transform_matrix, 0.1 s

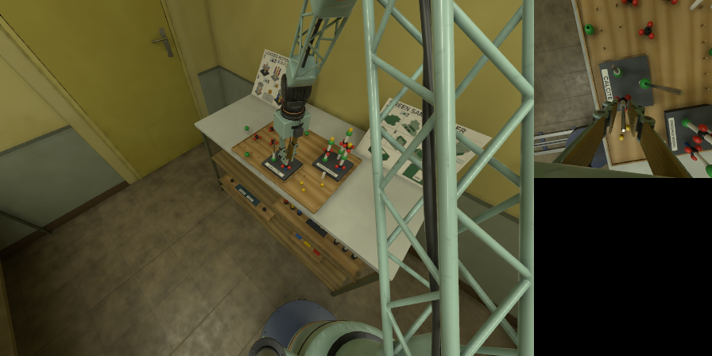R 649 414 119, 0 0 -100, 79 -61 0, 26. Base. Camera 48 242 784, 54 25 -80, 42 -91 0
matrix: 0.609 0.793 0.001 0.649 0.793 -0.609 -0.003 0.414 -0.002 0.002 -1.000 0.119; gripper: 0.026
base: 0.000 0.000 0.000

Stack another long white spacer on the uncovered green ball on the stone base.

matrix: 0.610 0.793 0.001 0.649 0.793 -0.610 -0.002 0.414 -0.001 0.002 -1.000 0.161
